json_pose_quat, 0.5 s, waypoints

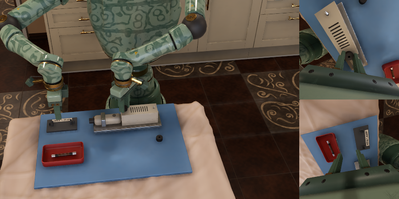R 456 -337 918, 0 -1 -100, -100 1 0, 42. L 412 -91 873, -1 -1 -100, 77 -64 0, 25. Base. Camera 1635 -178 1949, -75 11 -65, 15 99 0
{"right": {"position": [0.456, -0.337, 0.918], "rotation": [0.002, 0.703, -0.712, 0.004], "gripper": 0.042}, "left": {"position": [0.412, -0.091, 0.873], "rotation": [0.001, 0.906, 0.424, -0.004], "gripper": 0.025}, "base": [0.000, 0.000, 0.000]}

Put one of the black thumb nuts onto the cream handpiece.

{"right": {"gripper": 0.043}, "left": {"position": [0.412, -0.091, 0.869], "rotation": [0.006, 0.905, 0.426, -0.010], "gripper": 0.019}}
